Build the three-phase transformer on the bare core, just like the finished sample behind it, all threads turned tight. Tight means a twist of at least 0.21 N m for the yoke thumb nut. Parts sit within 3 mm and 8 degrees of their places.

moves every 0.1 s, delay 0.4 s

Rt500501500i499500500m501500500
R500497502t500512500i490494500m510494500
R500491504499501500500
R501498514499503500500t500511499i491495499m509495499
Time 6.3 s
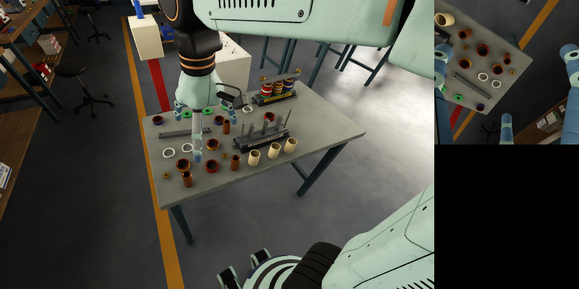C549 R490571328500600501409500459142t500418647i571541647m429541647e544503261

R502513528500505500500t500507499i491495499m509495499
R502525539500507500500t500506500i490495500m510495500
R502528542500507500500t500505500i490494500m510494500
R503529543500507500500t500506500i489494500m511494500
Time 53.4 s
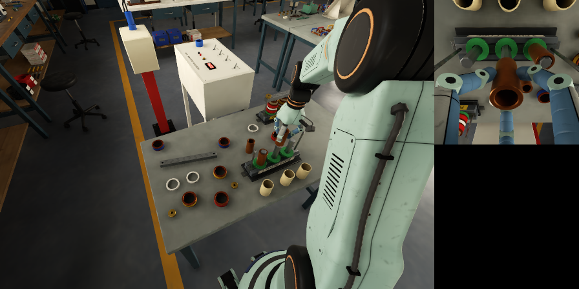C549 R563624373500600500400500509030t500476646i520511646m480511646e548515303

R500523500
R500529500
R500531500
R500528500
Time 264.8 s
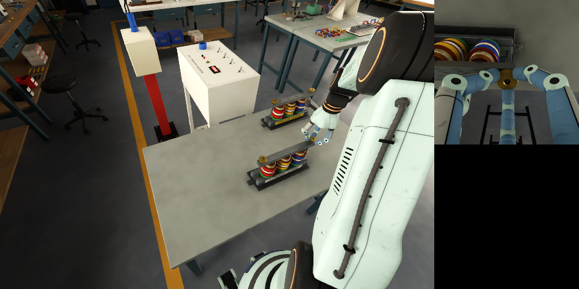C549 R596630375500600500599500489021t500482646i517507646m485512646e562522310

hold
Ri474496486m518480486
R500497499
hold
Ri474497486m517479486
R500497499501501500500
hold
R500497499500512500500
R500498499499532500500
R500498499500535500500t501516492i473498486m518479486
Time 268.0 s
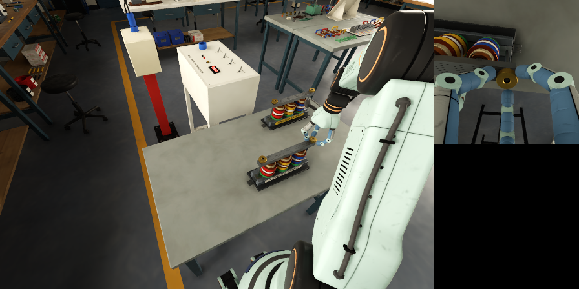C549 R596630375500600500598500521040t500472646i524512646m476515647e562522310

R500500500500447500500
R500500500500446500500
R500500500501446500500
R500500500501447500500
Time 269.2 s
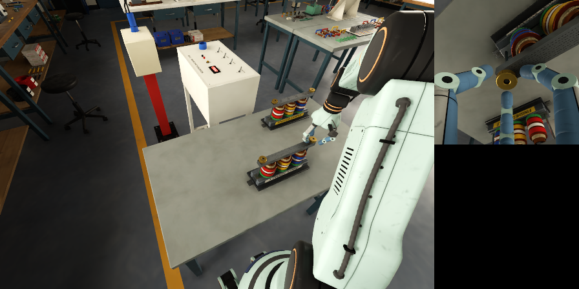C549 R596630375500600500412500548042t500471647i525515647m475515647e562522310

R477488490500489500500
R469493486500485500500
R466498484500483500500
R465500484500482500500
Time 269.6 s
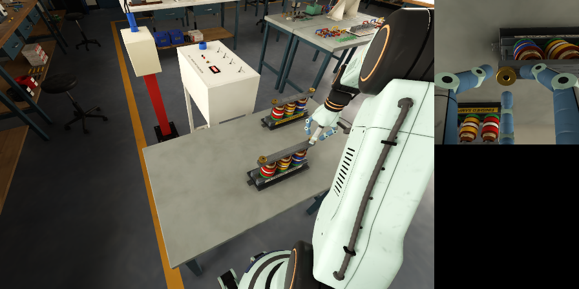C549 R596627375500600500401500511042t500471647i525515647m475515647e562521309

R466500485499482500500
R465500485499482501500
R464500484500482501500
R466500484500483500500
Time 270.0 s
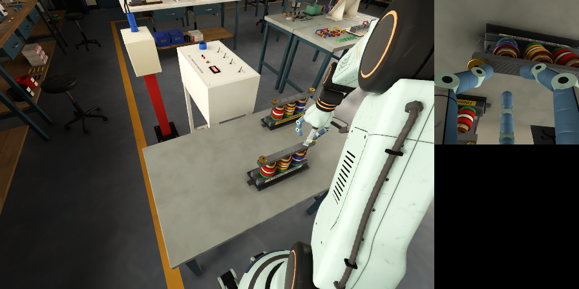C549 R582624368500600501401500486042t500471647i525515647m475515647e553514300

R466500484500483500500
R466499485500482501500
R466499484499482501500
R466500484499483500500
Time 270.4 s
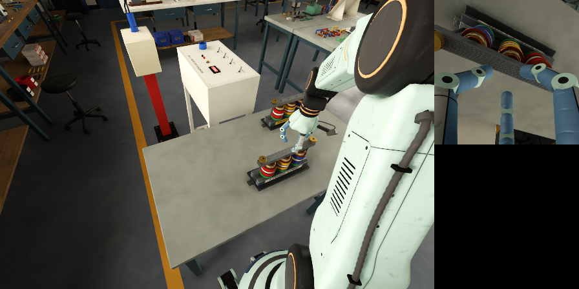C549 R568624362500600500407500463042t500471647i525515647m475515647e548511295

R466501485500483500500
R472506488500486501500
R481512491500490501500
R490514495
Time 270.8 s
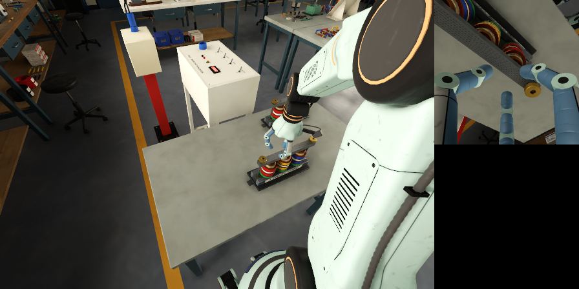C549 R552624354500600500422500437042t500471647i525515647m475515647e542508287

R497513498
R500508500
R500502500500499500500
hold
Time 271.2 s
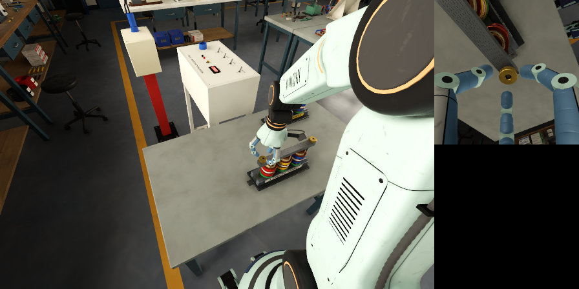C549 R541627350500600500436501424042t500471647i525515647m475515647e540508286

R500500500500500500500
hold
hold
R501500501
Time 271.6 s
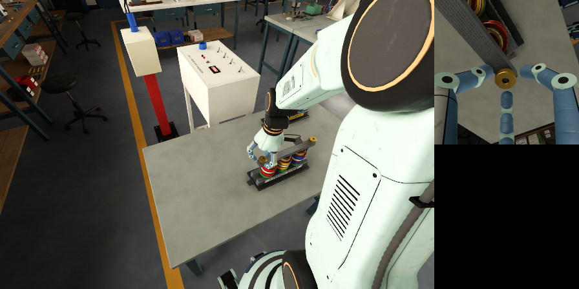C549 R540630349500600500436500423042t500471647i525515647m475515647e540508287

R500501501
R500502501
hold
hold
hold
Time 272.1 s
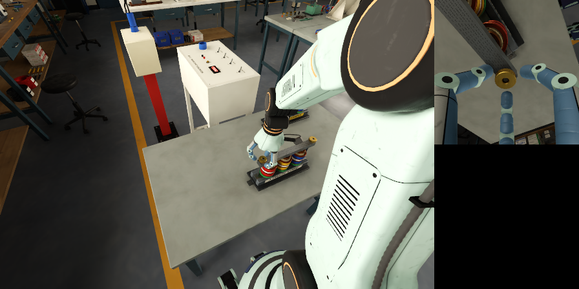C549 R541630350500600500436500423042t500471647i525515647m475515647e540508287

Rt500511500i491494500m509494500
Rt500505498i495497498m505496498
Rt500504500i498498500m503498500
Rt500505500i496497500m505497500
Rt500503501i498498501m503499501
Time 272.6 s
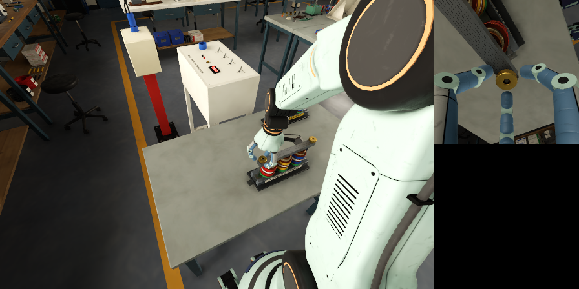C549 R541630350500600500436500423039t500473647i524514647m476514647e540508288

Rt500505500i496498500m504498500
Rt500504498i496498498m504498498
Rt500511495i487493493m512493493
Rt500518491i479488487m520488487
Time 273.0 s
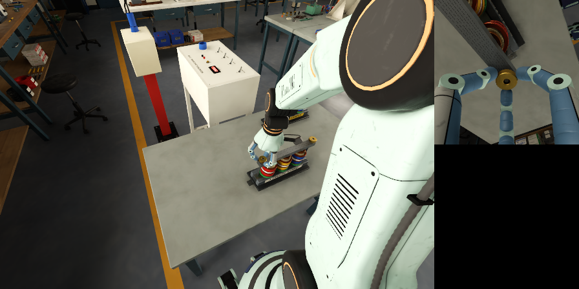C549 R541630350500600500436500423026t500479647i519510647m482510647e540508288

Rt500515493i483490490m517490490
R500499500500509500500t500513494i485491492m515491492
R499499500500528500500
R499499500500544500500i484492492
R500499500499548500500
R500499500499549500500i482495492m513489492
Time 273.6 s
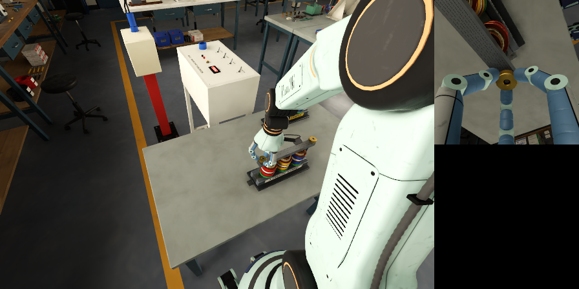C549 R541631350500600500435500424022t500481646i517509646m484509646e540508288

R500499500500549500500
R500499499500548500500i481496492m512488492
R500499499500548500500
R500499500500549500500t500515493i479496490m514486490
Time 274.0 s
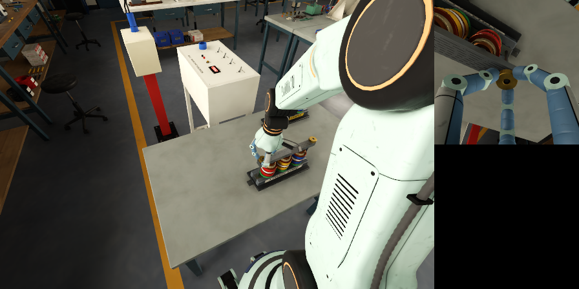C549 R541631350500600500403500478022t500481646i519507646m486511646e540508288

R499499500500549500500t500517492i477495488m517484488
R499499500500550500500t500518491i475494487m519482487
R500499500499549500500
R500499500499550500500
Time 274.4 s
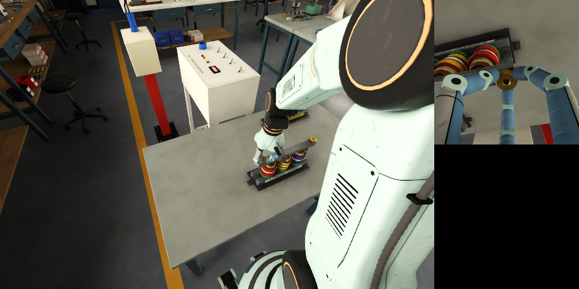C549 R541631350500600500412500548022t500481646i518507646m485511646e540508288

R500499500500549500500i475495487m519482486
R500499500500550499500
R500499500500549499500
R500499500500539500500i474495487m518481486
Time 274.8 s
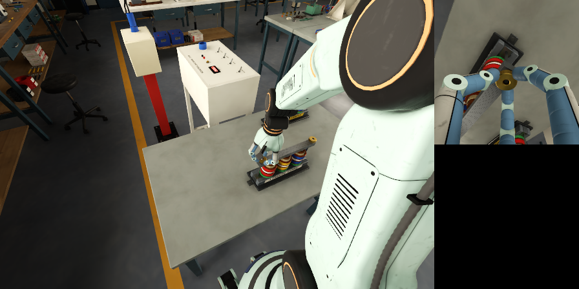C549 R541631350500600500467500594021t500481646i518507646m485511646e540508288

R500499500500520500500
hold
Ri474496486m517479486
hold
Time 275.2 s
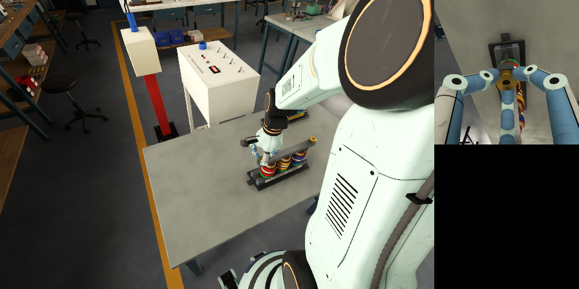C549 R541631350500600500531500595021t500481646i518507646m485511646e540508288

Ri474497487m517478486
hold
R500498499
Ri473497486
R500498499
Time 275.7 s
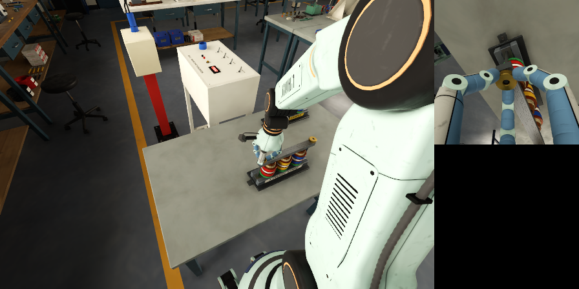C549 R541631350500600500546500589021t500481646i517507646m485511646e540508288

Ri477493487m517477485
Ri482488489m516477485
R499498499500503500500
R499498499500514500500
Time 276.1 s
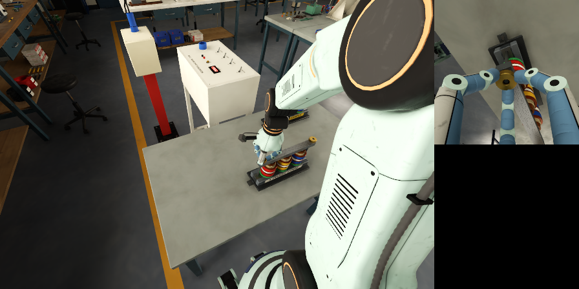C549 R541631350500600500546500589021t500481646i512513645m485511646e540508288

R499498498500526500500i483487489
R499498498500521500500
R499498499500509500500
hold
hold
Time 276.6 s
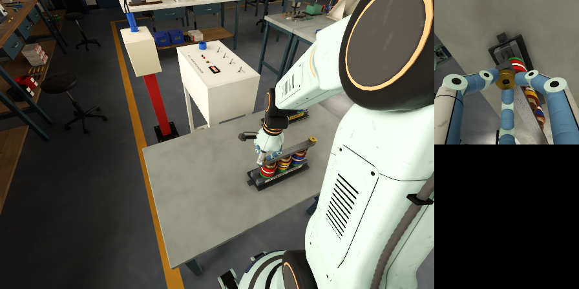C549 R541631350500600500553500584021t500481646i512513645m485511646e540508288

R498499498500513500500
R498499498500523500500i482490489m514475485
R498499499500518500500
hold
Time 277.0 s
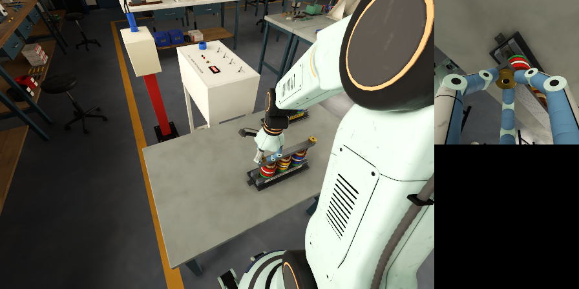C549 R541630350500600500568500574021t500480646i514511646m486511646e540508288

Ri479493489m512471485
hold
Rt500515493i484494492m511479489
R498498499t500505498i494498498m504494497
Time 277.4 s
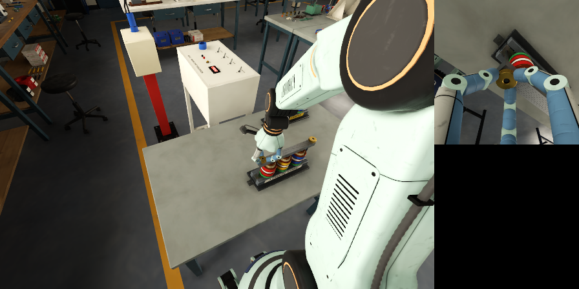C549 R541631350500600500581500558022t500480646i516509646m488513646e539508288

R498496499t500499500i501500500m499500500
R499490499t500497500i503502500m497501500
R499482499t500495500i504502500m495501500
R500474498t500484500i515508500m483505500
R502470495t500485500i514508501m482505501
R507468486m486503501
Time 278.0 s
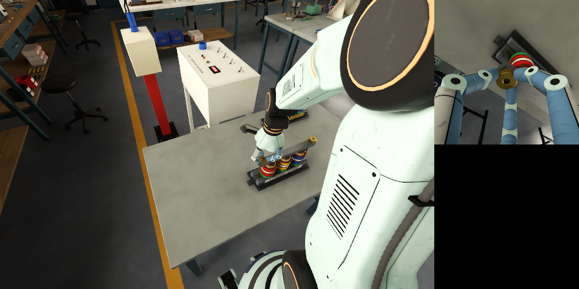C549 R541630350500600500582500558024t500479647i517510646m487516646e540508287

R511467478m493501500
R512469472m497500500
R512472472
R510479479499500500500
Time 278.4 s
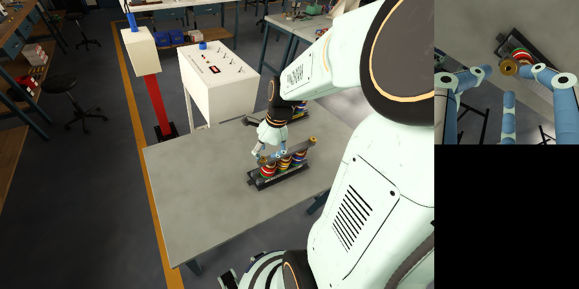C549 R541618348500600501582499557053t500464647i529517647m472519646e540505275

R507487486
R503494494
R501498498
hold
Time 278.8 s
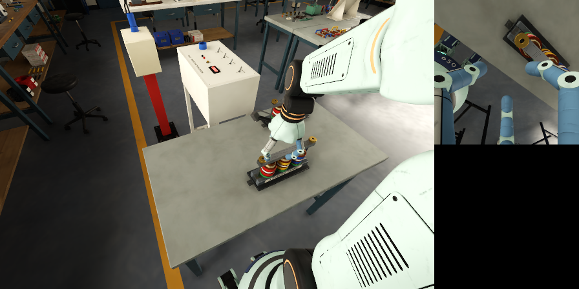C549 R547605337500600501582499557059t500462647i532518647m468519647e539502259

hold
hold
hold
R500501501
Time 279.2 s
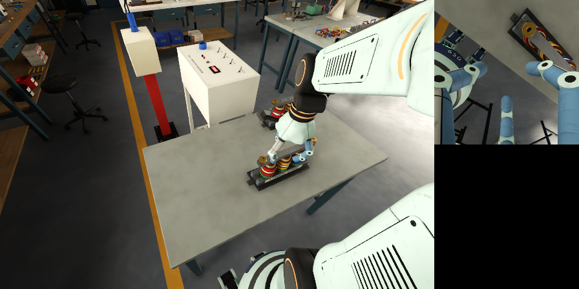C549 R548603334500600500582500557059t500462647i532518647m468519647e539502257

hold
hold
hold
hold
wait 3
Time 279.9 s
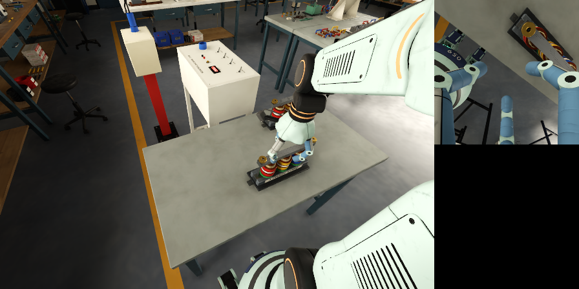C549 R548603334500600500582500557059t500462647i532518647m468519647e539502257

hold
hold
hold
hold
